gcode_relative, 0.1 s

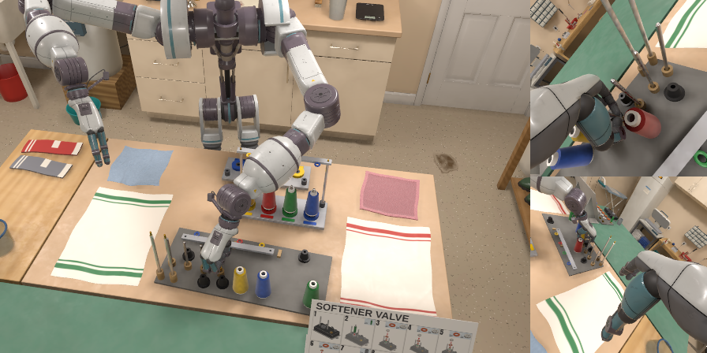R 522 -447 336, 0 0 -100, 96 26 0, 119, tips 21 -14 152, 30 130 154, 6 130 155. L 837 -89 62, -4 14 -99, -76 63 12, 0, tips 24 -43 133, 27 -68 135, 9 -54 87. Base. Camera 1786 -71 1372, -71 9 -69, 12 99 1

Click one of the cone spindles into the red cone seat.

T2 G91 G1 X-1.1 Y0.7 Z22.6 A0.0 B-0.1 C-0.6 S0.0
T2 M100 (middle) 0.0 -0.1 -1.4
